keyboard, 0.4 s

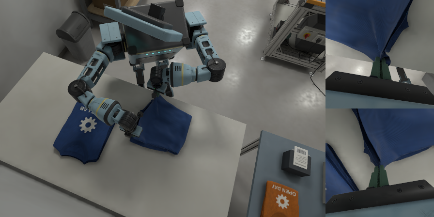R -128 1061 328, 2 100 -1, 92 -2 -38, 2. L 6 1059 591, 3 100 -1, -92 3 40, 3. Base. Camera 1159, 3 91 42, 100 -4 0

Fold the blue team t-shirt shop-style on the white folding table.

R> d20 r38 s9 i1 j2 x2 L> d17 r37 s8 i1 j2 x3
